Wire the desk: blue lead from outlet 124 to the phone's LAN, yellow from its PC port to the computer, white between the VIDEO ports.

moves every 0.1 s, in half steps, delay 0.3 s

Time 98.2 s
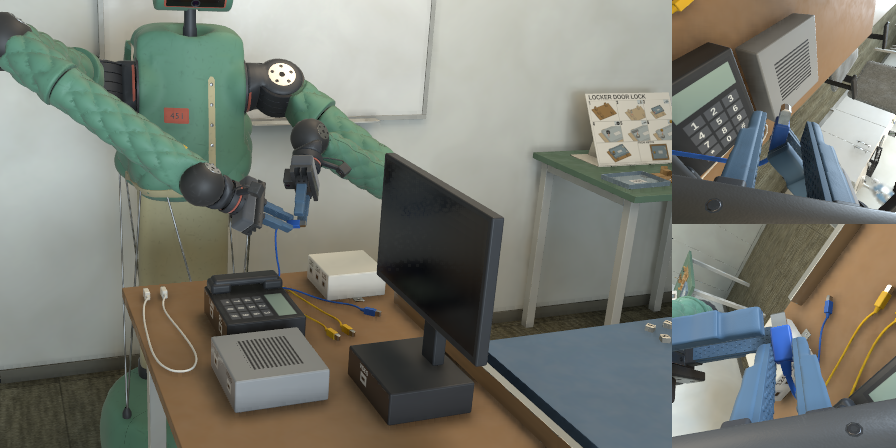C518 R481646689580546538500563422015e331558702 L486643691496564423484423438029e569667809

R426548479476488501500 L488548472511504483500
R417552476474486501500 L481544469512504481500
R416552481474484501500 L475538470513504483500
R417552483472484502500e454538497 L477536470513504483500e474498452
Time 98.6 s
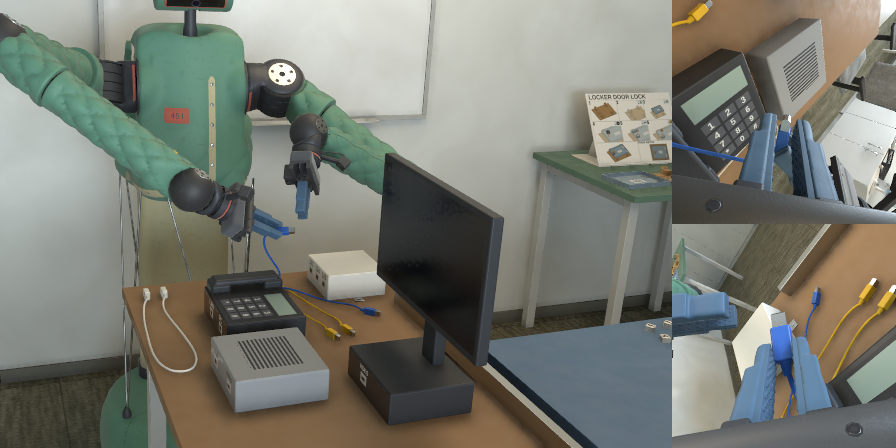C518 R473652687578549538504556418015e326560702 L486645694499567426478427435014e570665808

R417552483469484500500e451542498 L477538468513504483500e474498452
R417554484471484500500e447550499 L479540468511504485500
R419558486472484502500e451550500 L481546467511504485500
R424558489472484502500e451550502 L489548468511504485500
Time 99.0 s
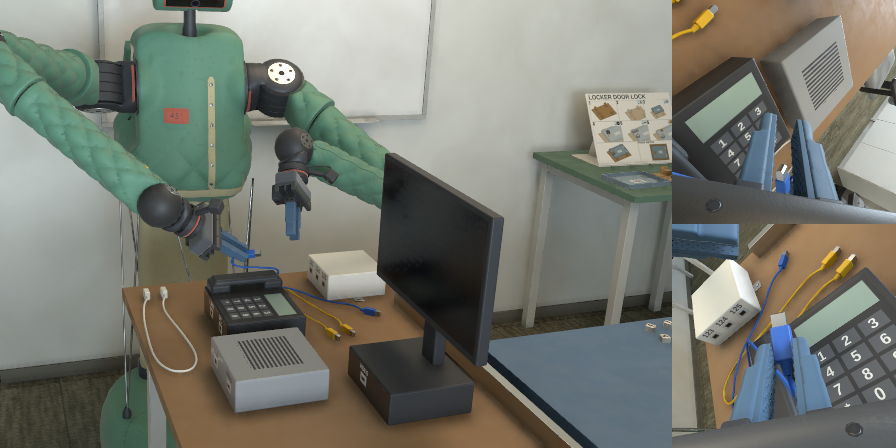C518 R456664682574558535514538409015e315564702 L482654687506573432467437429014e565666799

R425560493470484502500e452548504 L496552470512504487500
R436552497474486503500e458554503 L503552477510504490500
R447546501478486504500e468544503 L509550482508504490500
R462534502484490501500e482530502 L510538488507502493500
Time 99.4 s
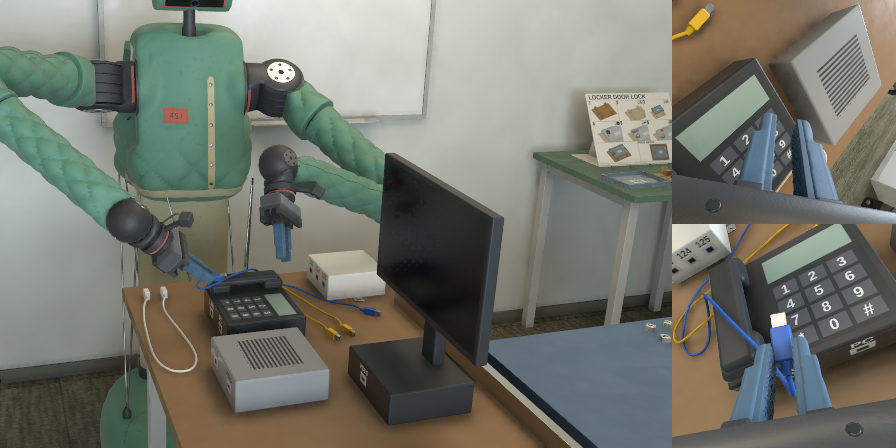C518 R438677679569565531525518405015e301572704 L478665679512578439458448426014e559666791

R474524503488494502500e491530498 L509528492
R486512503492496502500 L505512497502502498500
hold
R500498502500500500500
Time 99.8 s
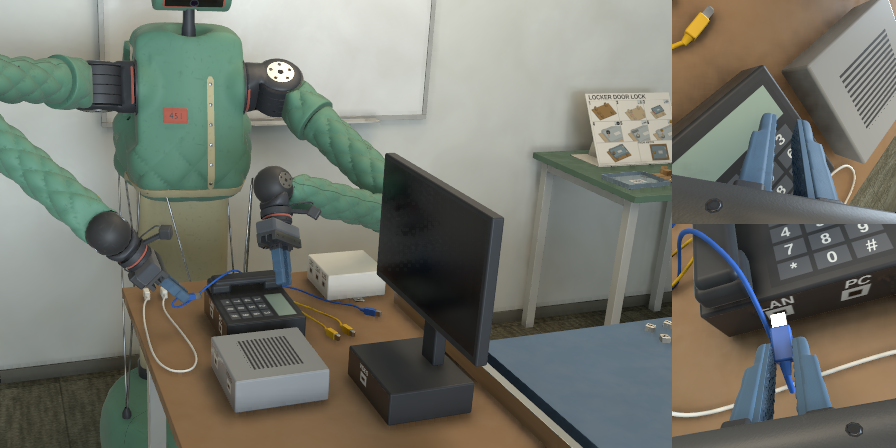C518 R426687678566571526534502406015e292579706 L479676674517581444453457423014e557667789

hold
hold
L500498502
hold
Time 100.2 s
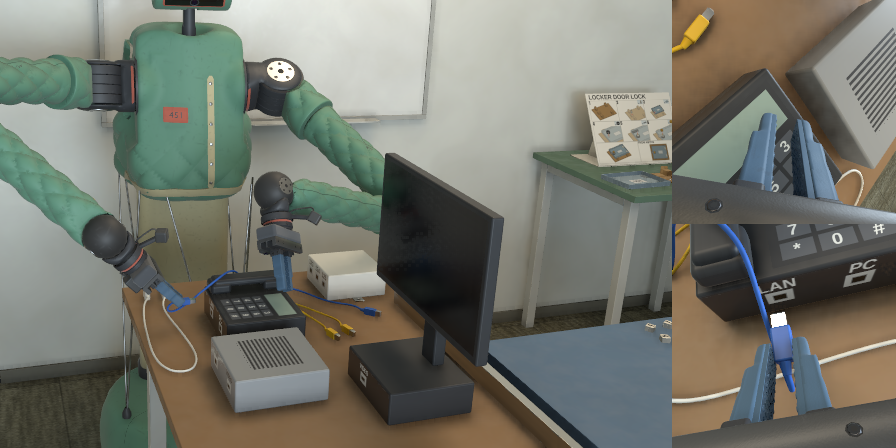C518 R424689678565572525536500407015e290581706 L480678673517581444452458423014e557667789

R501496504 L503498504
R503496504
hold
hold
hold
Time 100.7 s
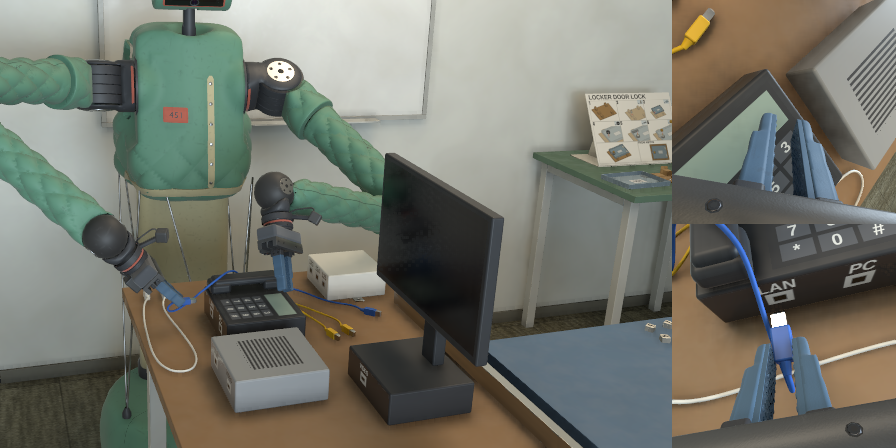C518 R425689678565572525536500407015e290581706 L480678674517581444452458423014e557667789

R507510505 L500510502
R513524505 L500524502
R518532507 L500536502
R518530509 L500538502
R514520507 L500528502
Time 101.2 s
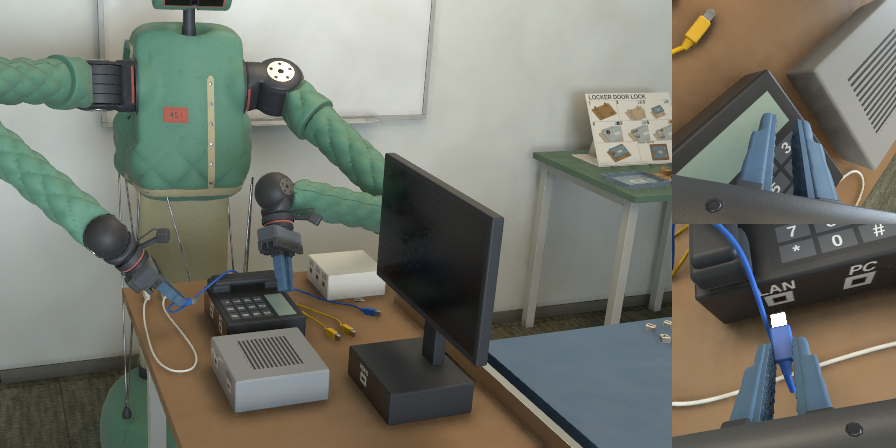C518 R425690679565572525536500407015e291581706 L480679674517581444452458423014e557667790

R509508504 L501516504
L498512502
hold
hold
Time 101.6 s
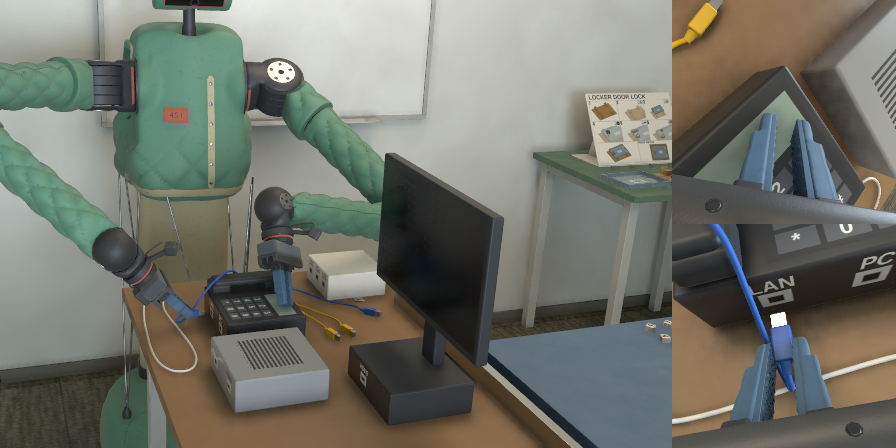C518 R429697680565572525536500407015e295586703 L481687673517581444452458423013e557670792

hold
R509498504
R516500509502502500500
R514498509
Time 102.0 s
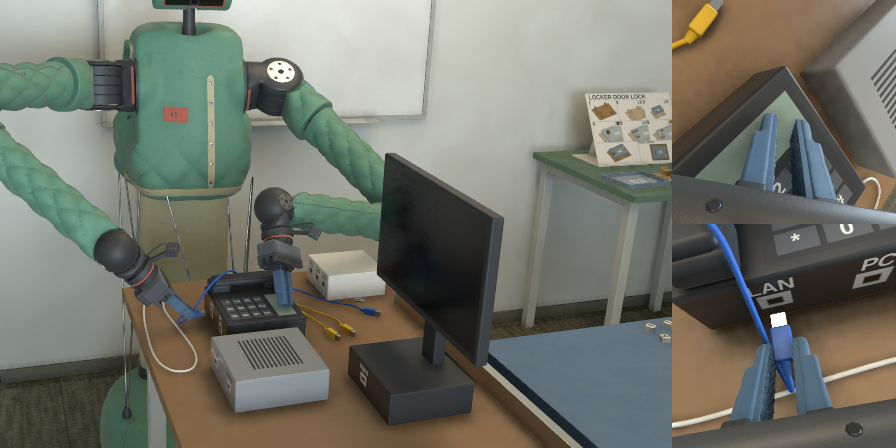C518 R430697680565572525536500407015e296586703 L481687674518581444451457424013e557671792

R509496506
R509496504
R509498504
R509498504
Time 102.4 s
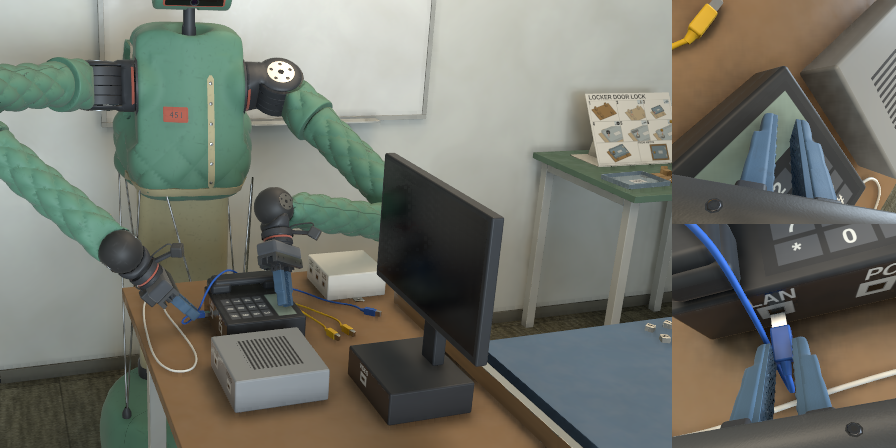C518 R432698681565572525535501406015e297587702 L481687674518581444451457424013e557671792

R509498504
hold
hold
hold
